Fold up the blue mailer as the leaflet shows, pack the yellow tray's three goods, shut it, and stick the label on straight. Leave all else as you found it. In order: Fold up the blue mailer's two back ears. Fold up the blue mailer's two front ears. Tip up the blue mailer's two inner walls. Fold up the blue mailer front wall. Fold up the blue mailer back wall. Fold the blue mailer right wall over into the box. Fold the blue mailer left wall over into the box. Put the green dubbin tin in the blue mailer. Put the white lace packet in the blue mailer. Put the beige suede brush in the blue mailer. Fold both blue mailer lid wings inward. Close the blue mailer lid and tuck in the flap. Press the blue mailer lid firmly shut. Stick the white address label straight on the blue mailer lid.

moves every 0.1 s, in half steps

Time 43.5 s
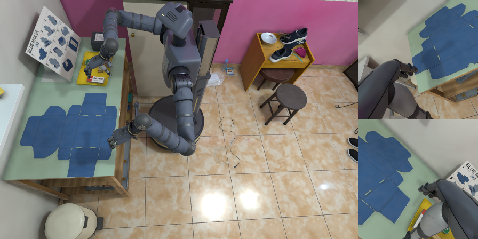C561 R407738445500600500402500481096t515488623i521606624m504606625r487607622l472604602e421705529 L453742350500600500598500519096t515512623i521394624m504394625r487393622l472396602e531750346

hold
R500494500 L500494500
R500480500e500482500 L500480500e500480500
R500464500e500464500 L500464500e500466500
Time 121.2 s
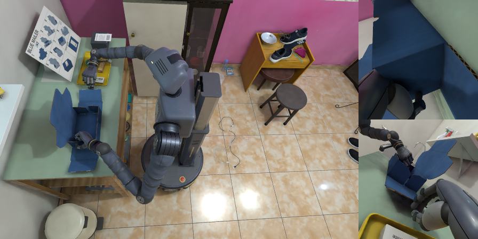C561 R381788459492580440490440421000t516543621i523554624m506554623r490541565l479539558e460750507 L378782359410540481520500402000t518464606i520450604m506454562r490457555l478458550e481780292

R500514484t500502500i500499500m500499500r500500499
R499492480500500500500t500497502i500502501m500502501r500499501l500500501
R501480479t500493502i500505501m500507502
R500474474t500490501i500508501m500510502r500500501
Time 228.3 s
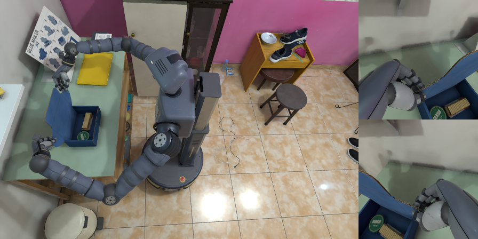C561 R363747423527568432404519480000t516543621i521556624m504558623r488558622l473559609e442728499 L366747349522568570597481488003t515462624i521444625m504445626r488445622l472443609e446746287

Rt502516493l500498500 Lt500496500i500505500m500501499r500504500l501504500
Rt502518492i499487495m500496499r500497499l500498500 Lt500495498i500503499m500502499r500505500l501505500
Rt502519492i499486495m501496499l500498500 Lt501483493i500507496m500504497
Rl500498500 Lt503474488i499512494m500507497r501504498
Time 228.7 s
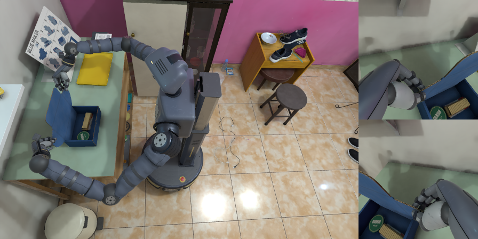C561 R363747423527568432404519480000t516542622i522555624m504557624r488557621l472556609e442728499 L366747349522568570597481488000t515462624i521447625m504447625r487449623l473449609e446746287

Rm500495498 Lt503472487i499513494r501506497
Rt502520491i498485494l500498500 Lm501507497
Lr501505498
hold
Lm500506497
hold
Rt502521490i498484493m501495498
L501498502
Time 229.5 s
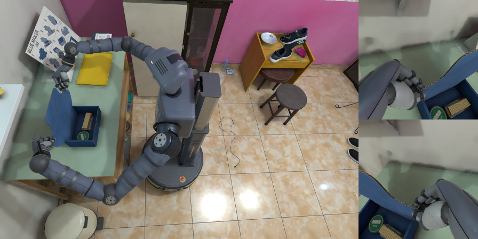C561 R363746423527568432404519480000t516542622i521555625m504556624r487556621l472554609e442728499 L366747349522568570597482488000t515460624i521447625m504447625r488449622l473449609e447746287

L500498503
L500498503
hold
hold
R513502500501512504500 L514500502501484504500
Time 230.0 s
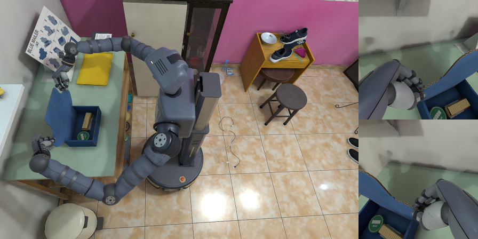C561 R363746424527568432404519480000t515542622i520555625m504556624r488556621l472554609e442728499 L366746349522568570597482488000t515460624i521447625m504447625r488449622l473449609e446746287

R526504500499526508500 L528502503500470510500
R536504500497532510500 L537502504502464512500
R534506498497532510500 L536502507502464512500
R530506496497532510500 L532504508503464510500
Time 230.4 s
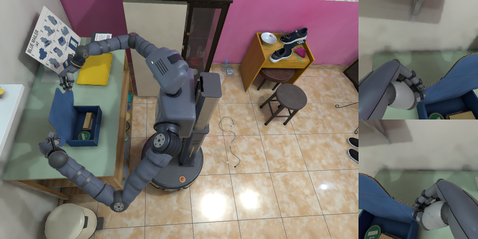C561 R368746424507569428401511502000t515542622i520555625m504556624r488556621l472554609e450728508 L372747350498569572599490512000t515460624i521447625m504447625r488449622l473449609e456751279

R530508496497532510500 L529504508503464510500
R531508494497532510500 L529506510505464509500
R529510492496532508500e517506512 L527506512506464508500r501506497
R525510490494532505500 L524508514507464505500
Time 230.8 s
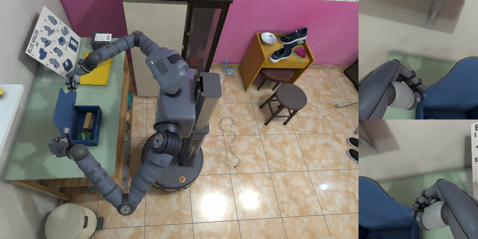C561 R373747423483567428403504525000t515542622i520554625m504556624r487556621l472554609e456729513 L377747351474566570593497538000t515460624i521447625m504447625r488449622l473449609e463756277

R524512489492532503500 L522508515509464505500
R523512487492534503500i500484493m500495498r500499500 L522510515509464505500
R522512485491534505500 L521510517509464505500
R520512484491532505500 L518510516509464505500
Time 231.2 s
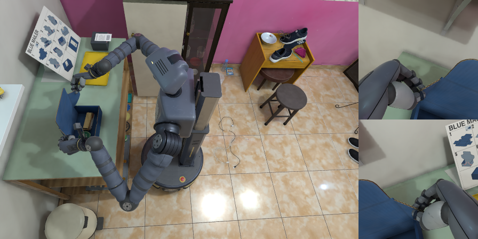C561 R377748422463562431413502549000t515542622i520555625m504556624r487557621l472554609e456734511 L381748353452560564579498561000t515460624i521447625m504448625r488450621l473449609e464764283

R520514484492532503500 L518512516509464505500
R519514482492532503500 L517512515511464507500
R516514482490532503500 L515512516512466508500
R515514480488532502500e468530456 L512512518513466507500e493532556
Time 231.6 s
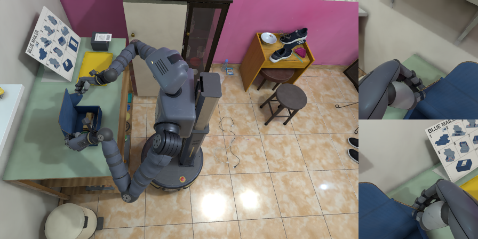C561 R381749420444556439427502568000t515542622i520554625m504556624r487557622l472554609e452741505 L385749356434552553561497579000t516460624i521447625m504448625r488450621l473449609e463772294

R514514479488534502500 L512512518513466507500e490528559
R512514480490534503500 L512514518512466508500t503473487m500505498r500504498e493528562
R512514480490532503500 L511514520513464507500e495528565
R512512480488532502500 L509512521515466509500e500530571
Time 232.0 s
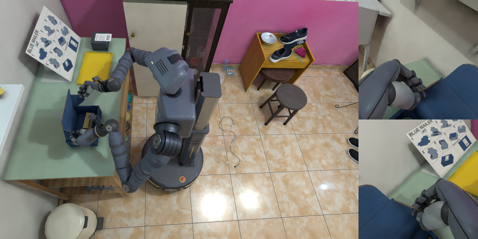C561 R383750417431551449443506582000t515542622i520554625m504556624r487557622l472554609e445747494 L387750359420545540542494590000t516461624i521447625m504447625r487450621l473449609e461778306

R509512480488532502500e478544431 L509514521514468512500e515538580
R508512478487532503500e487556426 L509516518513470513500e520534571
R508510478487530506500e504574418 L510518515511472517500
R511512481488526507500e538606406 L514526512509482524500e542526521
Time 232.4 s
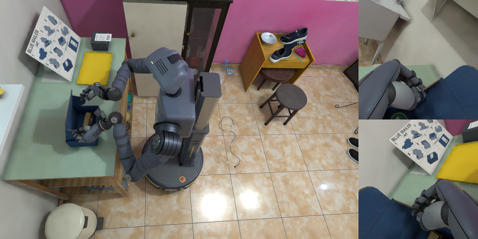C561 R386752414418544464466513593000t515542622i520554625m504556624r487558622l472554609e443759479 L389752362408532521518488598000t516461624i521447625m504447625r487450621l473449609e464784320

R516520488489524511500e555602421 L519534508504494530500e568532499
R522530495493514521500e560572466 L521536504499502534500e579532481
R526536500497502528500e565552508 L518538501496506537500e576524468
R525540506502492529500t505521491i500484493m500494497e572542533 L516538500493510536500e561510452
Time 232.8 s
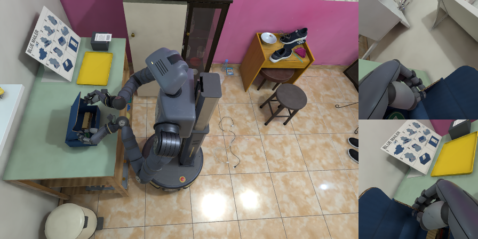C561 R390757413409530471474514596000t514542622i520554625m504557625r487558622l472554609e456776470 L393758362402508520519493598000t516461624i521447625m504447625r487450621l473449609e479790317

R521536507505488526500e569530542 L514534499492514532500
R512522503505490516500e542514531 L510522497495510519500
R504508499
hold
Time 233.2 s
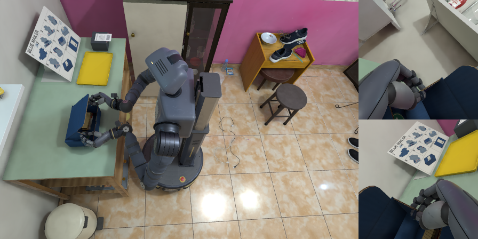C561 R393762414408519466467507594000t517541623i524554625m504556624r487556621l472554609e465780476 L395762362403495525525501597000t516461624i521447625m503447625r487449621l473449609e484789310

hold
Rt501517492i496488494m500496498 L500502500
Rt500506498i498496499m500499500r500500501
Rt500499500i501501500m500501500r500501500l500501500
Rt501498500i501502500m500502500r500502500l500503500
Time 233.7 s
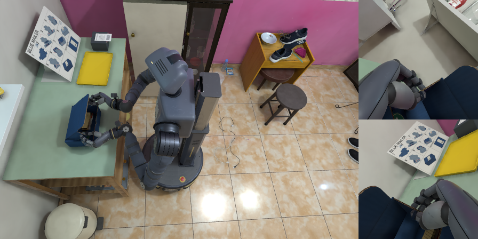C561 R393762414408520466467507594001t516540623i523555625m504556624r487557622l472554609e465780476 L395762362403495525525501597000t516461624i521447625m503447625r487449621l473449609e484789310

Rt501497500i501502500m500503500r500503499l500504500
Rm500502500
R504498502t500497500i501503500m500503500r500504500l500503500
R521494511m500501500e530514502 L500502500
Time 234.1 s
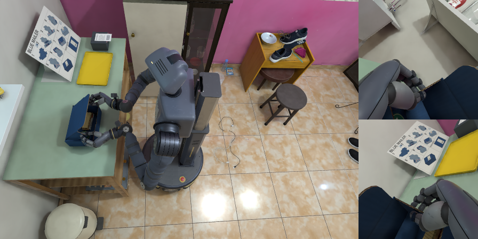C561 R393762414408520466467507594007t517537623i524558625m504559624r487560621l472558609e465780476 L395762362403495525525501597000t516461624i521447625m503447625r487449621l473449609e484789310

R540486525t500496500i501505499m500502500r500504500l500505500e558528505 Lt502472487m501505498r501504498l499500500
R540480547t499492501i499508500m500506501r500506500l501509500e574528516
R525476567503498500500t499495501i498505501m500505501r500504500l500508500e574516536
R496476562512490498500t499497500i498507501m500507501r500506500l500509500e541490555
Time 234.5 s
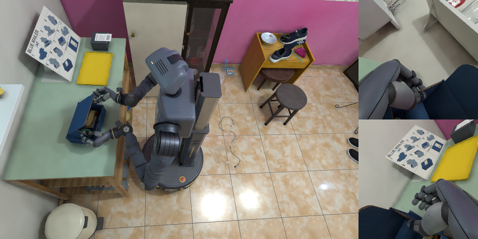C561 R400758422409521464465507593035t514515626i524565625m504565625r487566621l473566609e479785480 L395762363404495527527501596000t516462624i521449624m504449625r487450621l473449609e484789310

R470478546520482497500t501509498i498504500r500503500e501464568 Li499509496m500503499r501503499
R454480529525474496500i498505500m500505500r500504500l500505500e479448573 Lt502470485m500502499
R449482510528470493500t500503499e471444564 Lt502471486
R448484505529470492500t500499500i499503500m500503500r500503500l500503500e468442556 Lm500504498
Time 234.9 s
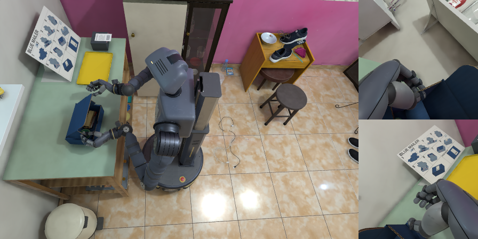C561 R392754428417531454449492586032t515524624i521570626m504570625r487571621l472573610e476776494 L395762362403495526526501597000t516461624i521448624m504447625r488449621l472449609e484789309

R447484507529470492500t500497500i500503500m500503500r500503500l500503500e468438553 Li499511495
R447484507529470492500e469436550
R448484505531470494500t500496500i500503500m500503500r500503500l500503500
R448484505531470494500
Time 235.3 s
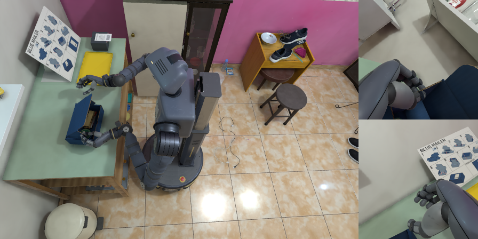C561 R381751429431547445431478569038t515520624i521574626m504573625r487574621l472576610e469762504 L395762362403495526526501597000t516461624i521448624m504447625r488449621l472449609e484789309

R450482504529470492500t500497500i500503500m500503500r500503500l500503500
R458478495528470490500
R466476483527470489500t500497500i500503500m500503500r500503500l500503500
R480470468527470486500
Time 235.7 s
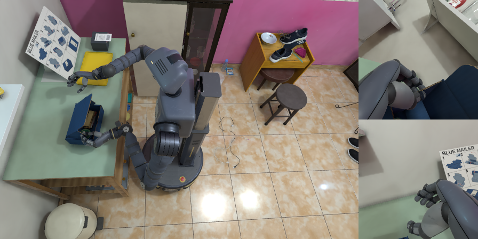C561 R373747428447563443416471545044t515517624i521577626m504577625r487577621l472579610e462750508 L395762362403495526525501597000t516461624i521448624m504447625r488449621l472449609e484789309

R494464454529472485500t500496500i500503500m500503500r500504500l500503500
R508460440528474483500i500503500m500503500l500503500e435448472
R517456431528474480500t500496500i500503500m500503500r500503500l500503500
R520454425528474480500t500496500i500504500m500504500r500503500l500504500
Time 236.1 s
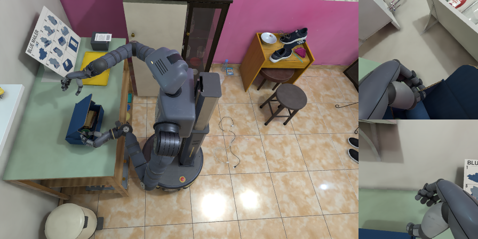C561 R374740416468580449405475521052t515514624i521580626m504580625r487581621l472583610e448739502 L395762362403495525525501597000t516461624i521448624m504447625r488449621l472449609e484789309

R522456424527474479500r500503500
R524462425525474480500t500496500i500504500m500504500r500504500l500503500
R528470426525476483500l500503500
R537494430518484488500t501497500i500503500m501503500r500503500
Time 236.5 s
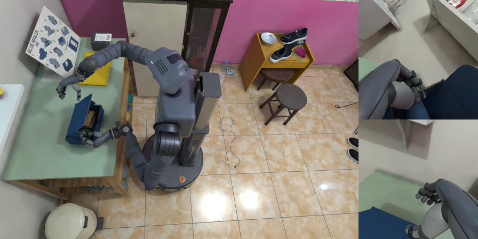C561 R381732400489592462401488498060t514509624i521585626m503585625r487585621l472588610e434728488 L395762362403495525525501597000t516461624i521448624m504447625r488449621l472449609e484789309

R541514439509492493500e474488454
R528516465e489498480
R508506488500498500500t500499500m500501500
hold
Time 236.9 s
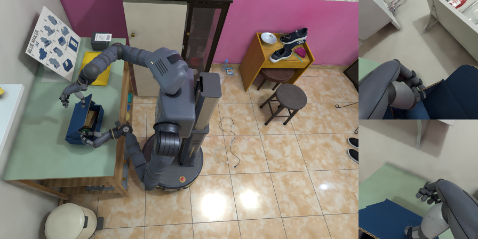C561 R387734392493594466401491494064t515508624i521586626m504586625r487587621l472589609e430726482 L395762362403495526525501597000t516461624i521448624m504447625r488449621l472449609e484789309

R498500501
hold
hold
R504498463500510500500 Lt503465481i498514494m501506498r501505497
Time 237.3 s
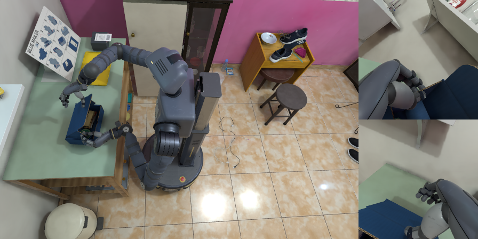C561 R387734391493594466401491495064t515507624i521586626m504587625r487587621l472589609e430726482 L395762362403495526526501597000t516461624i521448624m504447625r488449621l472449609e484789309

R509496431500516500500i500501500r500501500l500501500 Lt503464479i498515493m501507497
R519504437500512500500
R524516466 Li502514494
R521520491500502500500
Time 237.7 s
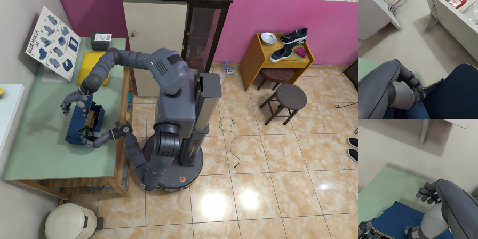C561 R391735380491594466400491502064t515508624i521587626m504587625r487587621l472589609e426726471 L395762362403495525525501597000t515460624i518448625m504447625r488448621l473449609e484789309

R518520501t500498500i500501500m500501500r500501500l500502499
R516522498t500497500
R515526496t500496501m500501500 Li500515493r501505498l499502499
R513532497500500497500t499495501
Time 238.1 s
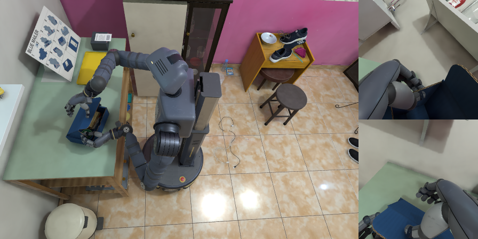C561 R394739380491594466400491502063t516509625i521588626m504588625r487588621l473587610e426728471 L395762362404495526526502597000t515460624i520448625m504447625r488448621l474448609e485789309

R510538500499500496500t499494500
R507540499501500494500t498493500e505514506
R504540499t497493499 Ll496502500
R500540500501500502500
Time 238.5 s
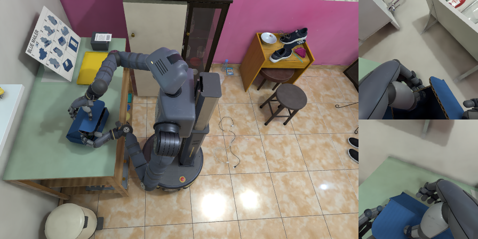C561 R395746380494594466400494503067t517506625i521588626m504588625r487588621l473587610e427731472 L395762362404495526526502597000t515460624i521448625m504447625r488448621l474448610e485789309

R498538501502498509500t497498499i500498500m500498500r500498500l500502499
R498528501501498517500t498505500
R500520500501500520500t499515500i499494500m500497500r500497500l499500499
R500514500502500522500t500526498i499488499m500493499
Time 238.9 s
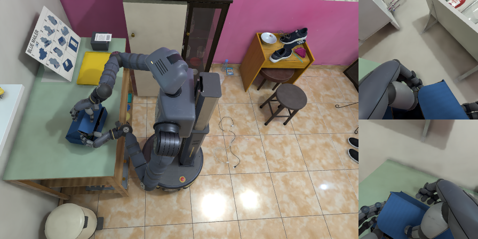C561 R395751380484593466401483502059t515510624i521583626m504585625r487586621l473584610e429735473 L395762362403495526526502597000t515460624i521448625m504447625r488447621l473448610e485789309

R500510500501500520500t501528496i499486499m500492499r500494500l499500499 Lt504465480l496502499
R498508501500500513500t500496500i500503500m499500500r500499500l499502499
Rt500488501m500503501l499504498
Rt500486501i501508500m500504501l499504498
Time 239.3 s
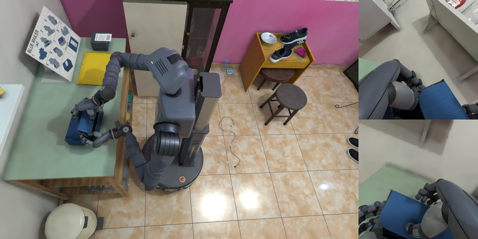C561 R395752380477591467403476502057t516511625i521583625m504583625r487584621l473583611e429736474 L395762362403495525525502597000t515460624i521448625m504447625r488448621l473450609e484789309

R497504500t499491500i501503500m500502500l499504498
hold
Ri500499500
Rt499500500m500499500 Ll495500500
Rt499502500 Lt503472487i499511495m500506498r500504498l498500500
Rt499503500 Lt501490496i500504498m500502499r500501499l499500500
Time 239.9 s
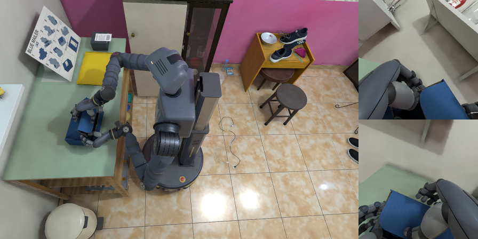C561 R395752380477591467403476502064t515505624i521584625m504584625r487584621l473583611e429737474 L395762362403495525525501597000t515460624i521448625m504447626r488447621l473449609e484789309

Rt499504500 Lt500501500i500499500m500499500r500499500l500499500
Rt499504500 Lt500502500i500498500m500498500r500498500l500498500
Rt499505500 Lt500503500i500497500m500497500r500497500l499496500
Rt499505500 Lt500503500i500496500m500496500r500496500l499496500
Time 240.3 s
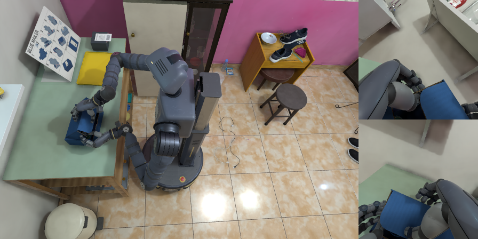C561 R395752380477591467403476502063t515506624i521584625m504584625r487584621l473583611e430737474 L395762362403495526526501597003t515463624i521445625m504444626r488445621l474447609e484789309

Rt500503500i500499500l499505498 Lt500504500i500496500m500495499r500495500l499490500
Rt500507500i500497500m500499500l499504498 Lt500502500
Rt500509500i500496500m500498500l499503498 L503500498t500503500i500496500m500497500r500496500l499492500
Ri500496500m500497500r500493500l499496499 L523498490
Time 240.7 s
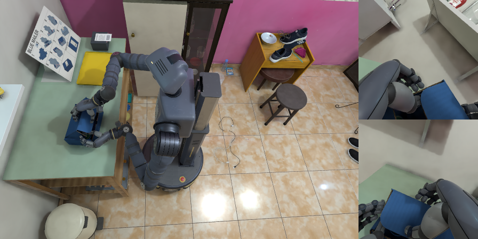C561 R395752380477591467403476502059t515509624i521582625m504584625r487585621l473583611e430737474 L395762362403495526526501597011t515466624i521441625m504439625r488440621l473437609e485789309

Rm500496500r500492500l499495498 L544496478r500498500
Rt500505500r500499500 L548492454m500499500
Rm500497500r501499500l500498499 L534488437500502500500e535476429
Rt499503500l500498500 L502492445497514492500e513460416
